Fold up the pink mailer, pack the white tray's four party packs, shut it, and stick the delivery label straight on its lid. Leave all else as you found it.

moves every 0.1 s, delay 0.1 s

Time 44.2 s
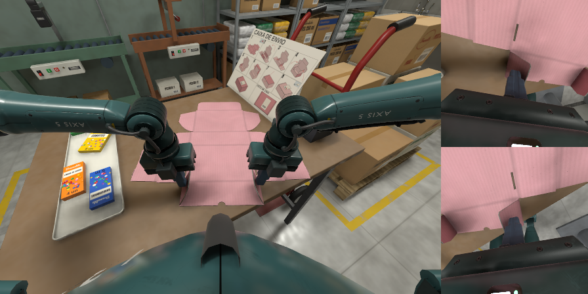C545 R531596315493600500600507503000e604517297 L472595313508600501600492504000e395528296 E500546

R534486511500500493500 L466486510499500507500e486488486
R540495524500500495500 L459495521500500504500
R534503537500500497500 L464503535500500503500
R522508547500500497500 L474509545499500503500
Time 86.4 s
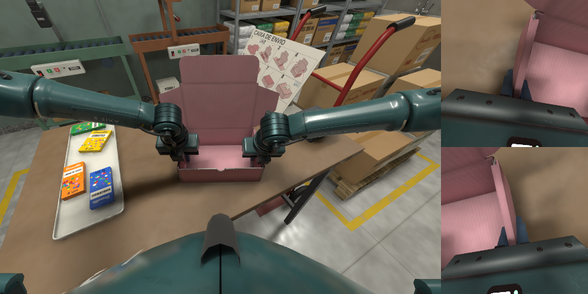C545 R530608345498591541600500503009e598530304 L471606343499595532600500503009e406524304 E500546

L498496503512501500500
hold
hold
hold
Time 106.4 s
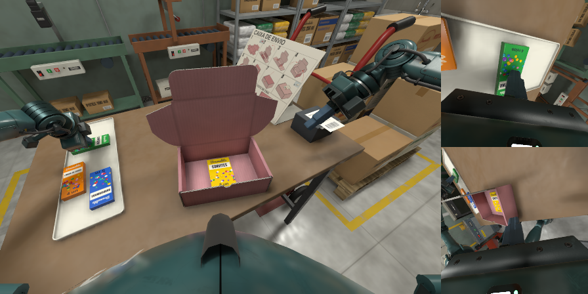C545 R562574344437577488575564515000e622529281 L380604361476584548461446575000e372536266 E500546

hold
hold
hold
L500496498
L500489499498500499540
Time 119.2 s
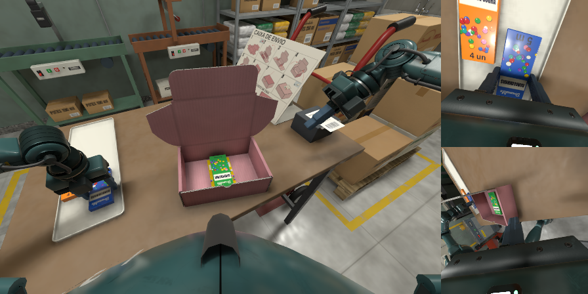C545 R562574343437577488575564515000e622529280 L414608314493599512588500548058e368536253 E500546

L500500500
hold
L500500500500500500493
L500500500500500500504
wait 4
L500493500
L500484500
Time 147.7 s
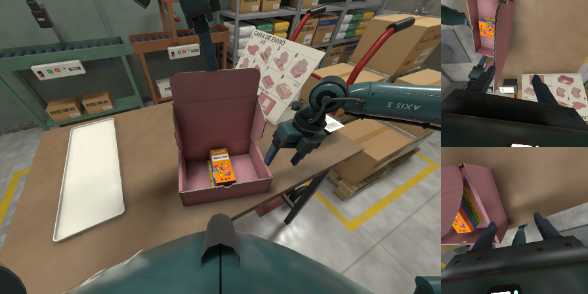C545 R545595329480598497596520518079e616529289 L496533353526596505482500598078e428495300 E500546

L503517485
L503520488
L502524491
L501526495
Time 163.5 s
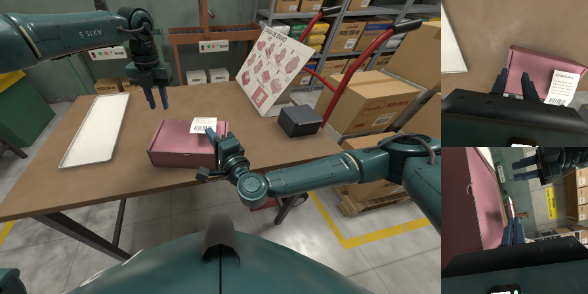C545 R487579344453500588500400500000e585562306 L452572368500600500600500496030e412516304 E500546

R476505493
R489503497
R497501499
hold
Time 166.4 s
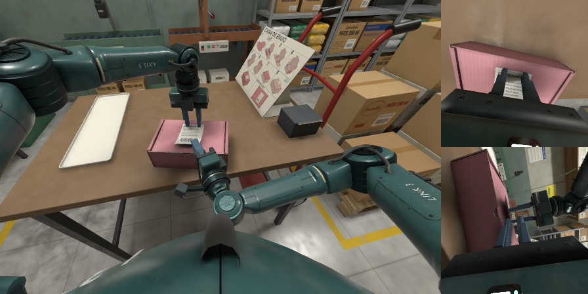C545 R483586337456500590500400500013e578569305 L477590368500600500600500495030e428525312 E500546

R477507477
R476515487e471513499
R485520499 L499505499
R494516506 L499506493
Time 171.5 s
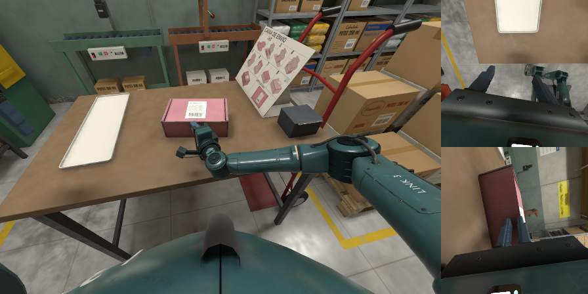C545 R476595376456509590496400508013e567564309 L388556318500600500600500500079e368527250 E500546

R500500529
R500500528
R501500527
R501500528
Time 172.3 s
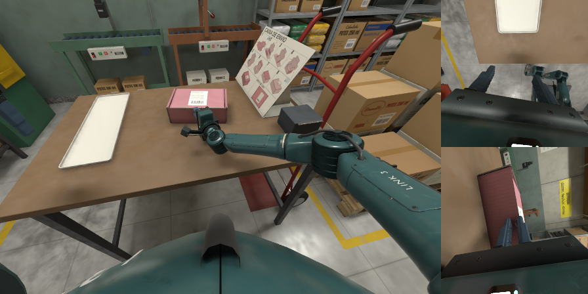C545 R476593391456509590496400508013e564562310 L388556318500600500600500500079e368527250 E500546

R518468469500500500540e534478502
R521464474500500500532e531467503
R521464476e530469500
R518470481e530501491
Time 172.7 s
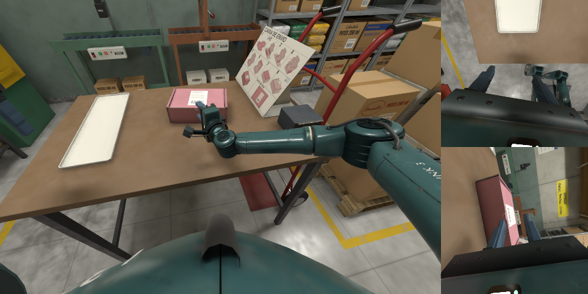C545 R484579379456509590497400508046e578550311 L388556318500600500600500500079e368527250 E500546

R514479487501500500500e524516489
R509489494e514510493
R503495498
hold
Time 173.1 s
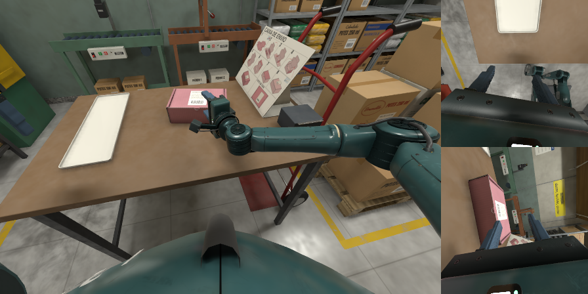C545 R489571374456508590496400507056e584554308 L388556318500600500600500500079e368527250 E500546

hold
hold
hold
B502499503
B509495514
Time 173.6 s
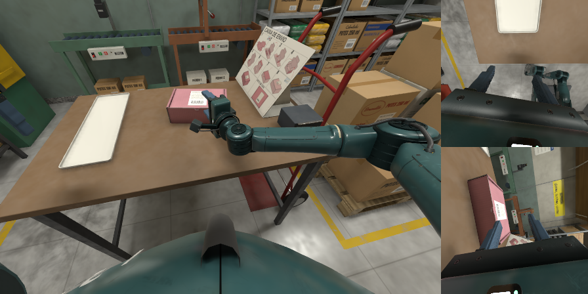C545 R489572374456508590497400507056e584554308 L388556318500600500600500500079e368527250 E500546

B519489529
B528482543
B536478555
B543475565
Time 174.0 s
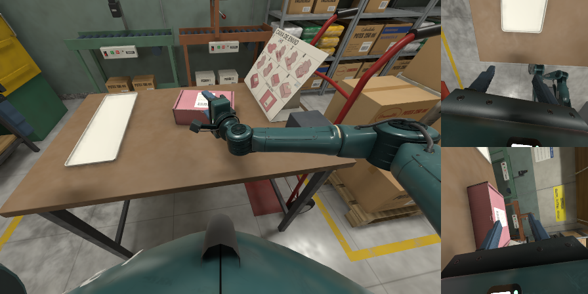C545 R489572374456508590496400507056e584554308 L388556318500600500600500500079e368527250 E500546

B548473572
B549472575
B548472574
L500500500 B545474569
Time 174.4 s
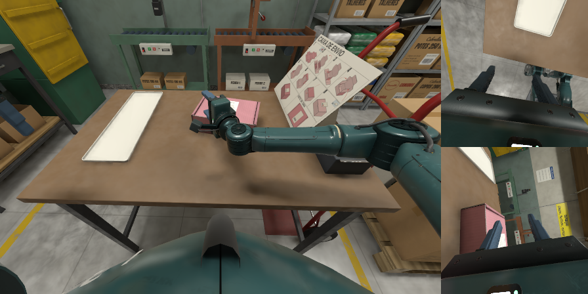C545 R489572374456508590497400507056e583554313 L388556318500600500600500500079e369527249 E500546

B541477562
B534480552
B525485539
B515490524
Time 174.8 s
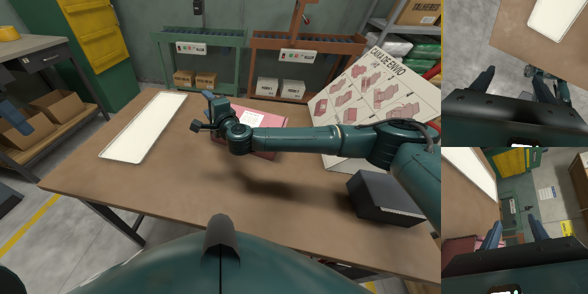C545 R489572374456508590497400507056e584554310 L388556318500600500600500500079e368527250 E500546

hold
hold
hold
hold
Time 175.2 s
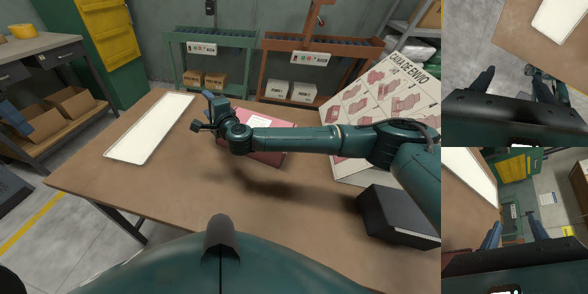C545 R489572374456508590497400507056e584554308 L388556318500600500600500500079e368527250 E500546

hold
hold
R502497502501500500500
R512483511507503503500e503486502
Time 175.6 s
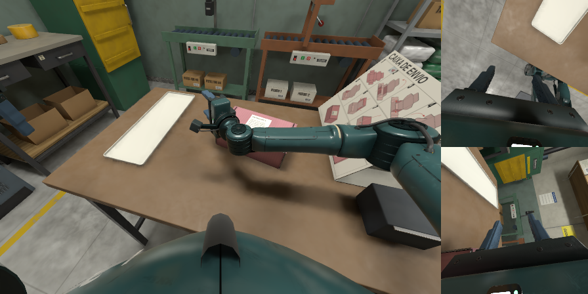C545 R489572374456508590497400507056e584554308 L388556318500600500600500500079e368527250 E500546

R524467522514506505500e505476503
R530457525518506506500e509482500
R530455522519505507500e510494497
R530452517520504507500
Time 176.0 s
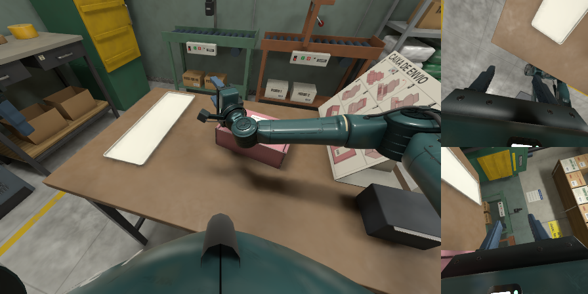C545 R498558383463487592503401487056e588547308 L388556318500600500600500500079e368527250 E500546

R530450513521503506500
R529450509521502505500
R528450505522500505500
R527449500523498504500
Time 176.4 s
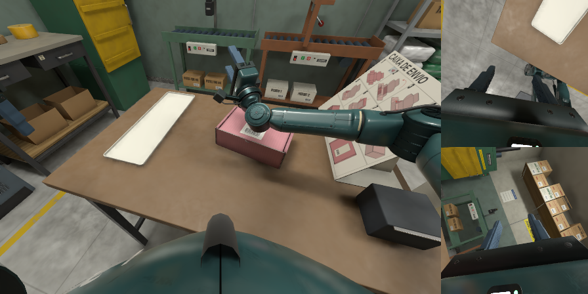C545 R509540387468460586510408461056e591547307 L388556318500600500600500500079e368527250 E500546

R526448495524496502500
R525448489525494500500
R524450484525492498500
R522452479526490494500e515479492
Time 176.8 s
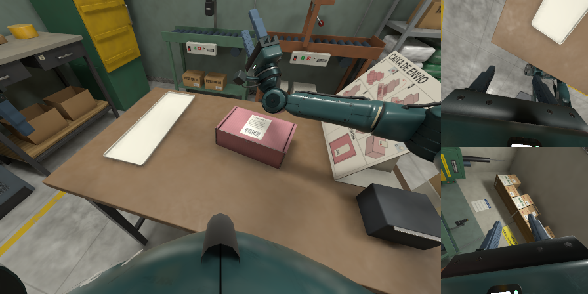C545 R521515385465430562517430431056e598542304 L388556318500600500600500500079e368527250 E500546

R520455474527487490500e514473492
R518463470525485485500e516470488
R517474469522484480500e515469487
R517486472517485475500
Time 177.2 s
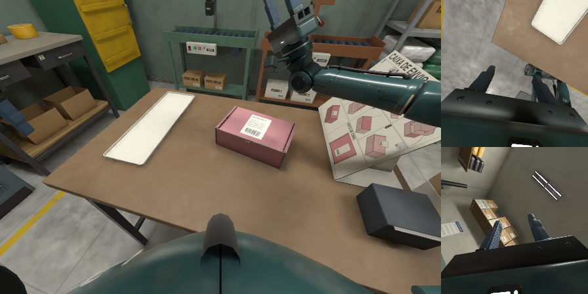C545 R530498374443422526522455413056e605530299 L388555318500600500600500500079e368527250 E500546

R517497476512487471500
R521509483506491468500
R526517489501494465500e512471481
R533523496496499464500e511472480
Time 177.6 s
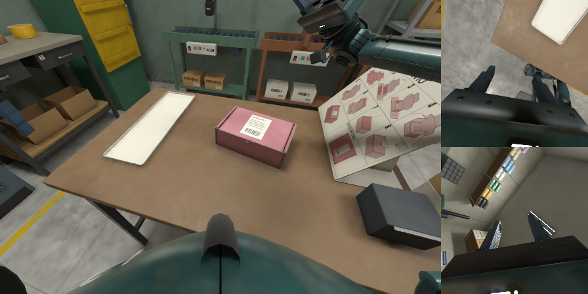C545 R538498365413451504519459411056e611519292 L388556318500600500600500500079e368527250 E500546

R540527501492503465500e510477480
R546529505489507468500e511487481
R549527507487510471500e511493483
R550526507486513475500e512498484
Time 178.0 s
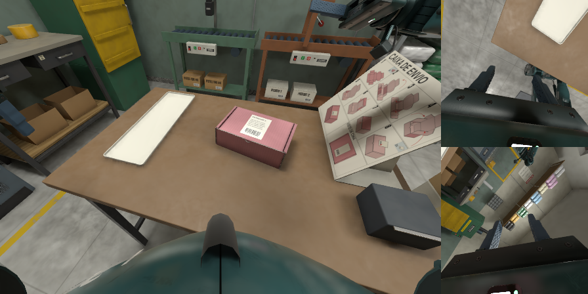C545 R556510366401498512491444417056e615512284 L388556318500600500600500500079e368527250 E500546

R551523507486515478500e510497486
R553521506487516481500e510500486
R554520504487517483500e509499488
R555518502486517485500e507500488
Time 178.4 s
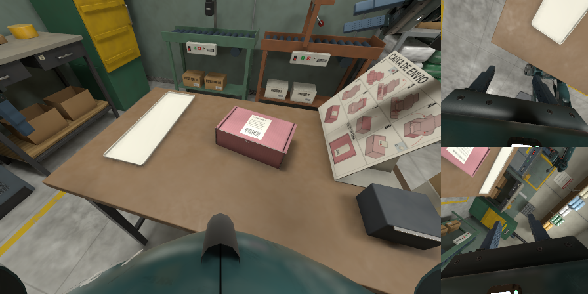C545 R578519368410531530457437435056e620512278 L388556318500600500600500500079e368527250 E500546

R555516500486518486500e506499489
R556515498487519487500e506500488
R556514496488520489500
R556512494488521491500
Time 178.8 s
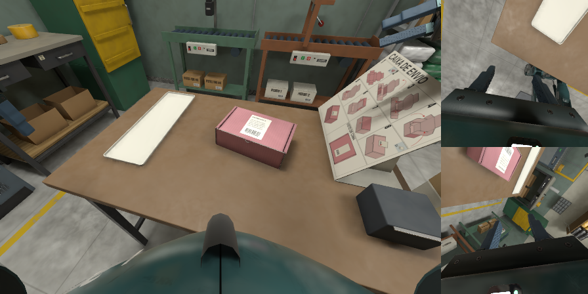C545 R599525368426552542433438459056e622512274 L388556318500600500600500500079e368527250 E500546

R555512492488521491500e505499490
R555511489488521492500e505503490
R554510487489521493500e505502491
R547509486491519495500e505501490
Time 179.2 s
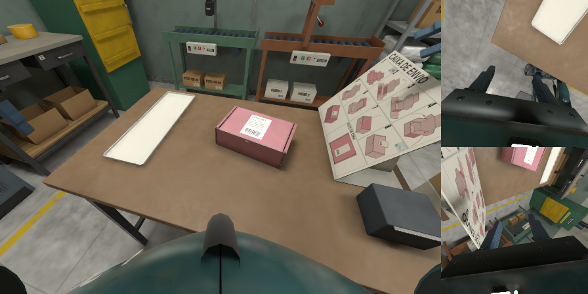C545 R625531364450570551417444497056e625512269 L388556318500600500600500500079e368527250 E500546

R539507487493516496500e505504492
R529505490495512497500
R520504493496508497500
R510502497498504498500
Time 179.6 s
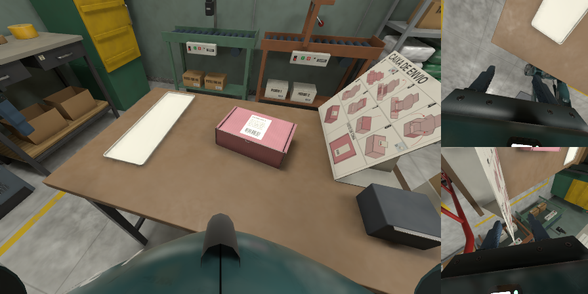C545 R640534359466577553416449520056e626513266 L388556318500600500600500500079e368527250 E500546

R503500499
hold
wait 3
R499500500
hold
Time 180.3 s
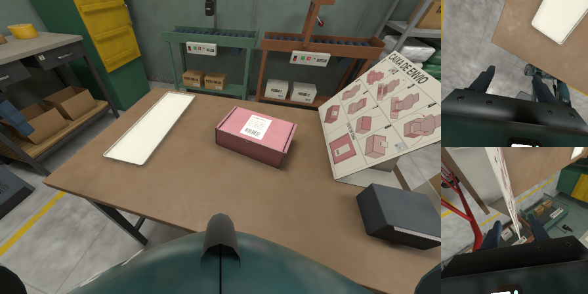C545 R642534359468578553416450523056e626513266 L388556318500600500600500500079e368527250 E500546

hold
hold
R497518505
R494536511500501500488
R491542517
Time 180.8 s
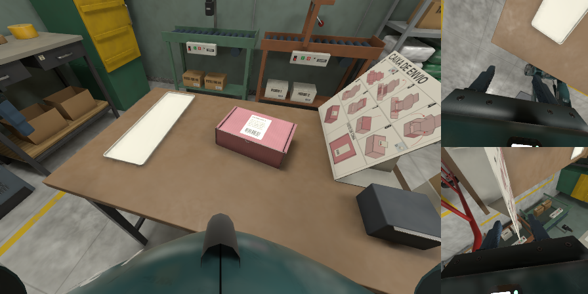C545 R641539360468579553416450523056e628516266 L388556318500600500600500500079e368527250 E500546

R488535520
R488525517
R492517512
R497509506500500500500
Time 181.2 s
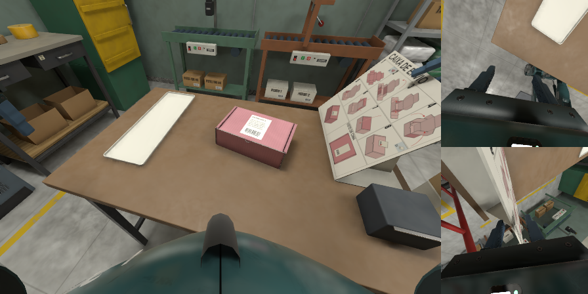C545 R636552367468579553416450523044e627519269 L388556318500600500600500500079e368527250 E500546

R499503502
hold
R500500500500500500460
R500500500500500500460
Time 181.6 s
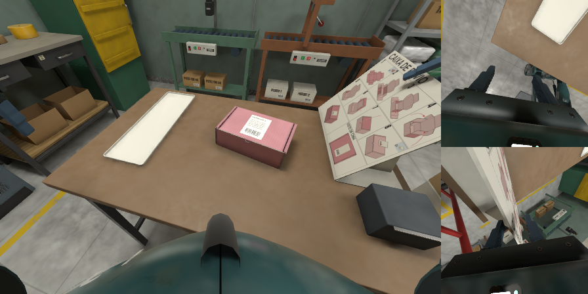C545 R636554368468579553416450523044e627519270 L388556318500600500600500500079e368527250 E500546

R500500500500500500460
hold
hold
hold
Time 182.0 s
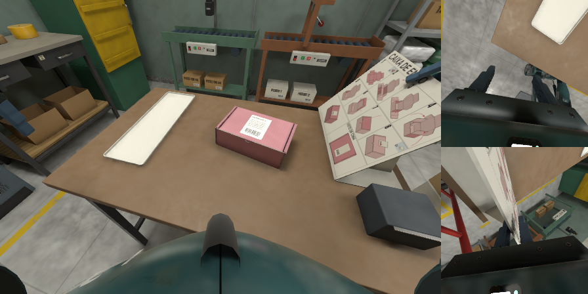C545 R636554368468579553416450523009e627519270 L388556318500600500600500500079e368527250 E500546

hold
hold
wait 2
R500493500
R499484500
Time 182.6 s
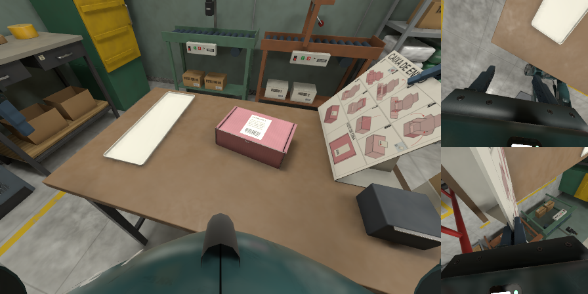C545 R636554368468579553416451523003e627519270 L388556318500600500600500500079e368527250 E500546

R497471501
R492462502
R479459505501500501500
R468462508
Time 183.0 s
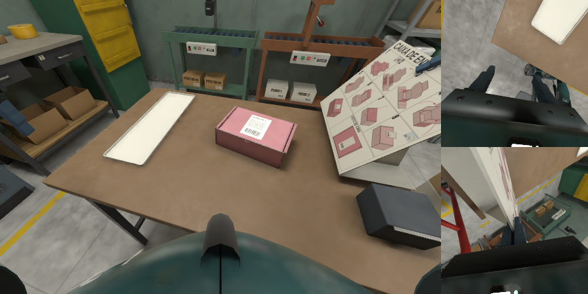C545 R634542369469579552416451524003e624514272 L388556318500600500600500500079e368527250 E500546

R475476506
hold
hold
R501500500
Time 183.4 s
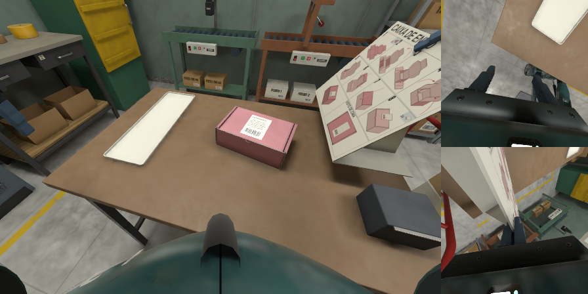C545 R626534371468579553416450523003e622511273 L388556318500600500600500500079e368527250 E500546

R496497500e499495500
R481489499500499501500
R463481496500496500500
R452478493500490500500
